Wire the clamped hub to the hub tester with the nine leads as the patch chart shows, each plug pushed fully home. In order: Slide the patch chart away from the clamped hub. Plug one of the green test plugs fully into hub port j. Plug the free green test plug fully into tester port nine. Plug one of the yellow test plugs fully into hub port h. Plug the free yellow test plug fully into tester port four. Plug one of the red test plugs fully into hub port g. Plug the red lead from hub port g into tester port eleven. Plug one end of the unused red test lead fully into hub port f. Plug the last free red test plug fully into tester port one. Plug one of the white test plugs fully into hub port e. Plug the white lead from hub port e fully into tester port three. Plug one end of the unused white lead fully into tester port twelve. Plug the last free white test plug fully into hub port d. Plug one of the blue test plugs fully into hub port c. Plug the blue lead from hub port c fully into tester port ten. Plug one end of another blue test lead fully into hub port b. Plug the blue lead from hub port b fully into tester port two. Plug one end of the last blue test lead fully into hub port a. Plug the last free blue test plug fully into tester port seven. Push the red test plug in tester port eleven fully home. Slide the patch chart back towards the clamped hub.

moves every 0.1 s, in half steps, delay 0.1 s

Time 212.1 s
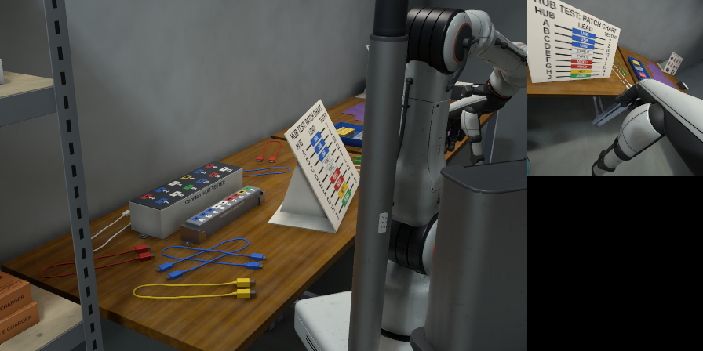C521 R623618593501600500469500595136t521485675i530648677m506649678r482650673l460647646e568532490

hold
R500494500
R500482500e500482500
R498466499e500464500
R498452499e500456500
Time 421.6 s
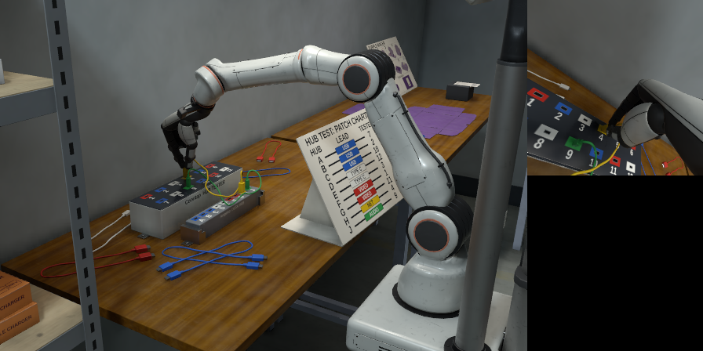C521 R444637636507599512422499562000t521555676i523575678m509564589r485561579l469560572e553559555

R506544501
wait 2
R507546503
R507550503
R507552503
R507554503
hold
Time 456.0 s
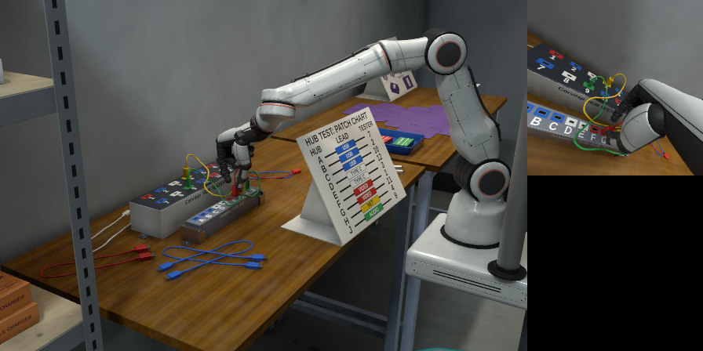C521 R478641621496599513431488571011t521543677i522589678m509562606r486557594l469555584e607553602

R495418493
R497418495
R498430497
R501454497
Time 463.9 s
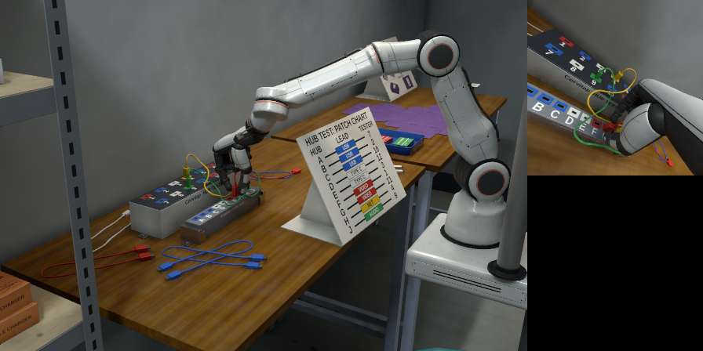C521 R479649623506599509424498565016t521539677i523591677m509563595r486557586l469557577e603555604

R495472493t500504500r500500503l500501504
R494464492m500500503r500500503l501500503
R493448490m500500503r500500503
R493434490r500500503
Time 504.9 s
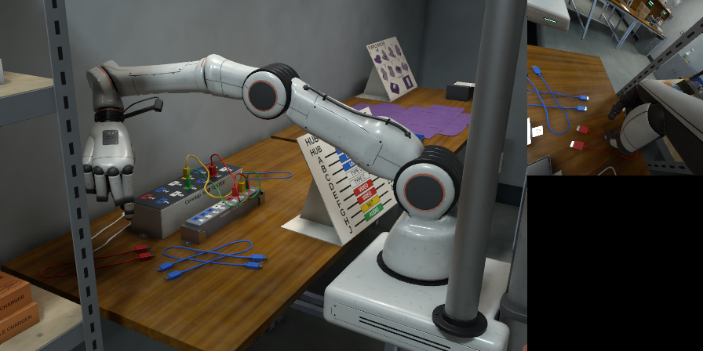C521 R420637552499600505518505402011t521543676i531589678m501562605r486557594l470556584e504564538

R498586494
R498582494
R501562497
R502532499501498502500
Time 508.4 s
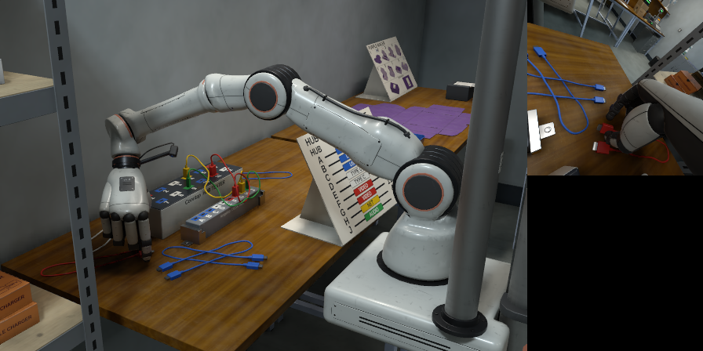C521 R427663553500600502515502401009t521542677i536584679m505562605r486557594l470556584e505565541

Ri499496500m502500500
Ri499496500
Ri498495499
Ri498493498
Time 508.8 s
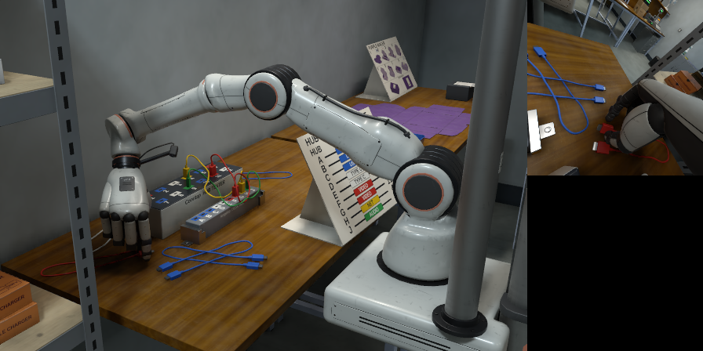C521 R427663553500600502515502401007t521542677i535579678m507562605r486557594l470556584e505565541

Ri498494498m501500500
hold
Ri498497499
Ri498496498
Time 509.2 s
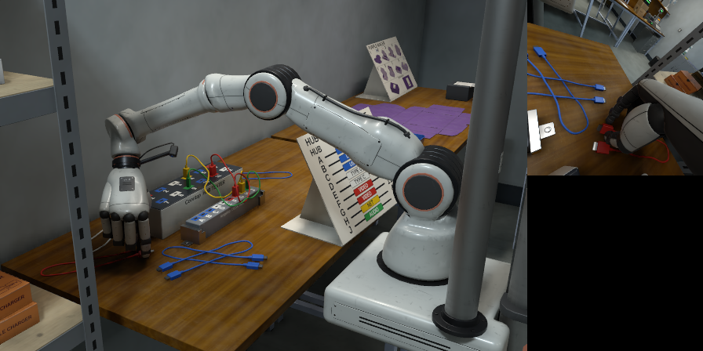C521 R427663553500600502515502401005t521542677i533574677m508562605r486557594l470556584e505565541

R501502502506500501500
R501504502508500502500i498497498
R500504500508500502500i499498499
R501504502508500502500i499500500
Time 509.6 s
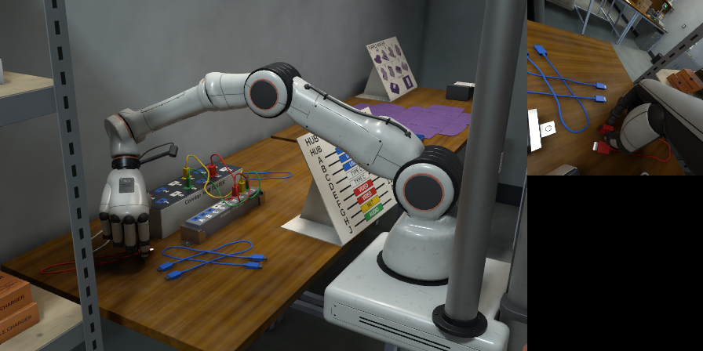C521 R426664554499600507515507401004t521541677i531571675m508562605r486557594l470556584e505563539

R501502502507500503500
R502502503504500502500
R502502503
R502502503i499502501
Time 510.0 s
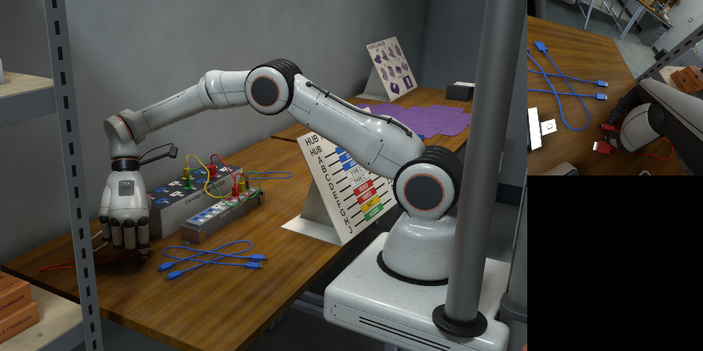C521 R426664554498599510515510402004t521542677i530572675m508562605r486557594l470556584e505562538

R501500502
Ri499502501
Ri499503501
hold
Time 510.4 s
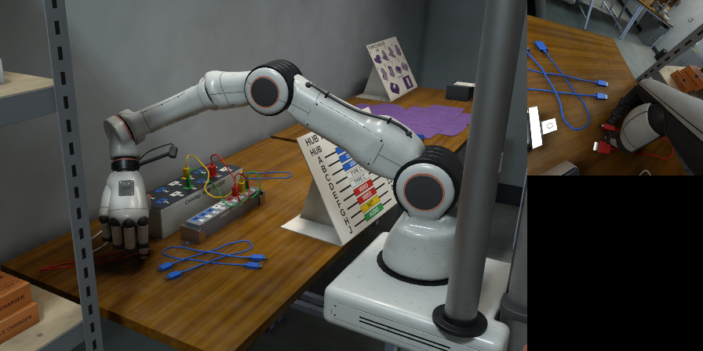C521 R426664554498599510515510402004t521542677i529573676m508562605r486557594l470556584e505562539

Ri500504502
R503498501i501503502
Ri501504502
Ri501503501
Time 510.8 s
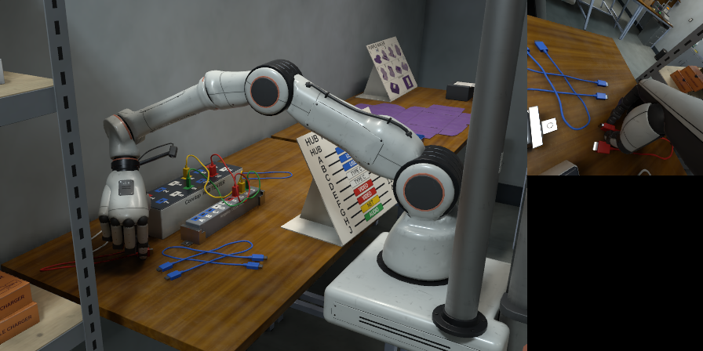C521 R426664554498599510515510402004t521542677i529574677m508562605r486557594l470556584e505562539

Ri501503500
Ri501503500
Ri501502500
Ri501500500
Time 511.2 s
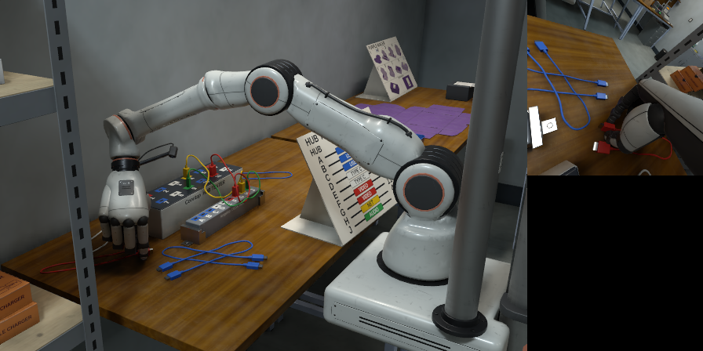C521 R426664554498599510515510402005t521542677i530575676m508562605r486557594l470556584e505562539

R503500501i500499500
R503504501i499496500
hold
R501504502
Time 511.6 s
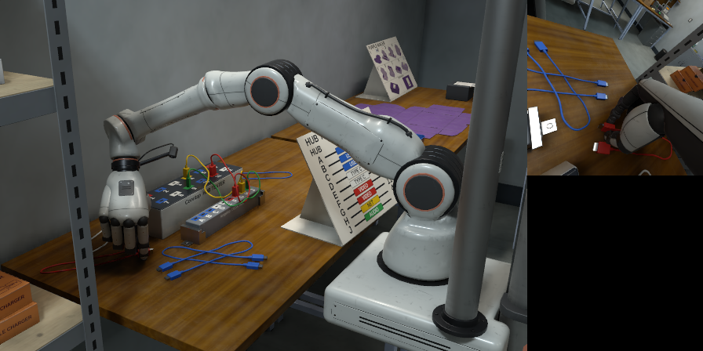C521 R426664554498600510515510402004t521542677i530572676m508562605r486557594l470556584e505562539

Ri499499500
Ri499503500
hold
hold
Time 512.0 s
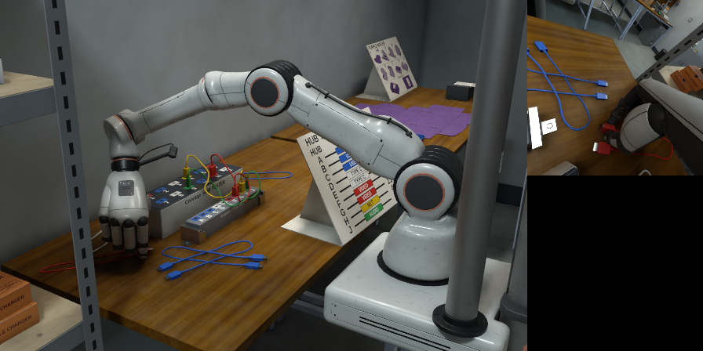C521 R426664554499600510515510402004t521541677i529572675m508562605r486557594l470556584e505562539

Rt501507499i497505502r500500499
R503500501t501512497i495501500m501500497r500500497l501500498
Rt502517496i497496499m501499495r500500496l501500496
R502498499t501516496i499492497r500500496
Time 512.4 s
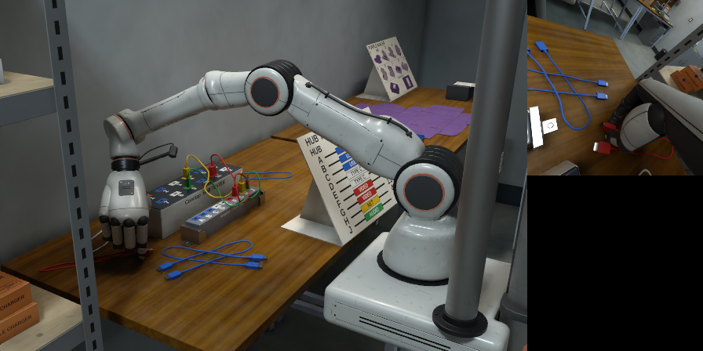C521 R426664555499599510515510402001t521546677i525574676m509562603r486557592l470556582e505562539

R502488499m500500495r500500496l501501496
R502480499i502489496m500500495r500500496l501501496
R503480501r500501496
R503490501m500500496r500501496l500501497
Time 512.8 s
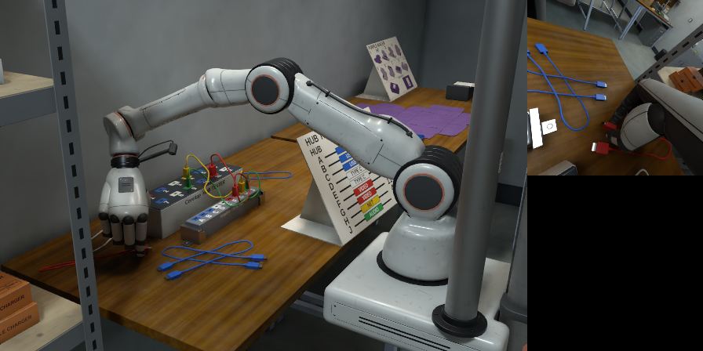C521 R426661554498599510515510402000t520547677i525574676m509561597r486557587l470557577e506561538

Rm500500496r500501496l500501497
hold
R503494501t501515496i501487495m500501496r500501496l500501497
R509476503500504500500t501516495i501486494
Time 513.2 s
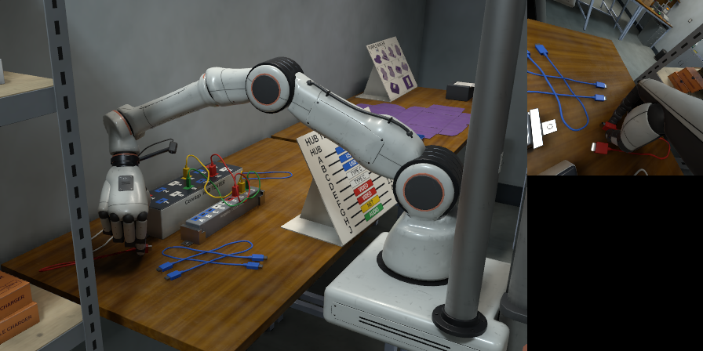C521 R426661554498599510515510402000t519546677i524574676m509562592r486558582l470558574e506561538

R520456511499510503500t502517495m500501497r499502498l500501498
R544444526498526504500m500502498r499502499
R568444539495542506500
R584450552494552509500
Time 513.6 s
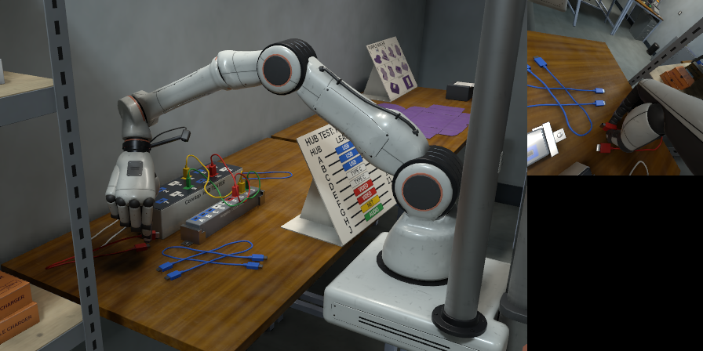C521 R435651559497600509495509401001t518546677i524573676m509564589r486560580l469559572e516546539

R595464561493556512500
R605476569493562512500
R613488573496564512500t502517495i503486494r500501499
R609500571500560510500
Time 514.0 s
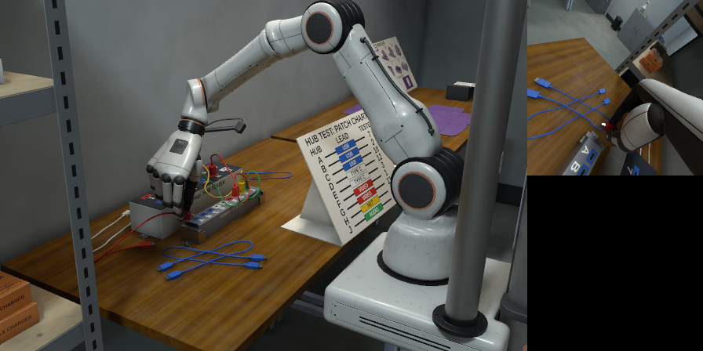C521 R456645574492599508451502413001t518546677i524573676m509564589r486560580l469559572e539528540

R580516550500542507500
R541524525501520504500
R517516508502508499500
R504504499
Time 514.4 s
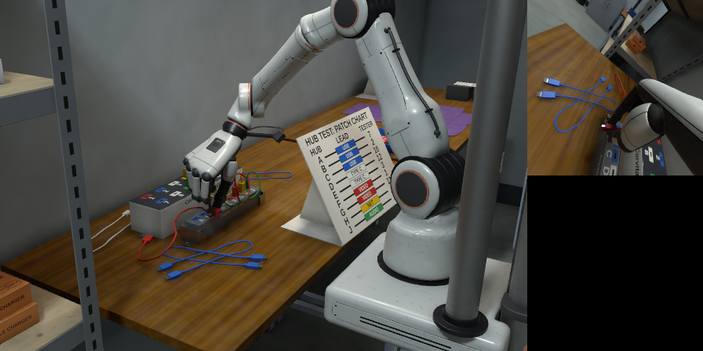C521 R468649581489599509433500426001t517547676i525573676m509564589r486561580l469559572e547524540

R501498497502498499500
hold
hold
hold
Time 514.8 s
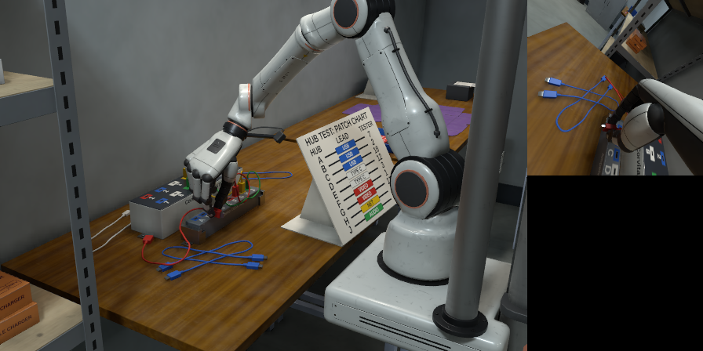C521 R468649581490599510434500425001t517547676i525573676m509564589r486561580l469559572e547524540

R500508500498506501500
R500516500497514502500
R500522500497514502500
R500520500497510502500
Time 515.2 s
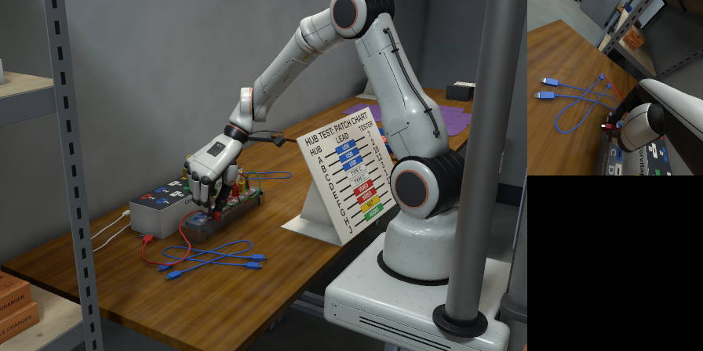C521 R467652582490599508428498430001t517547676i525573676m509564589r486561580l469559572e547525541

R500518500497506499500
R500516500498502497500
R498514501497500495500
R498516501495500493500
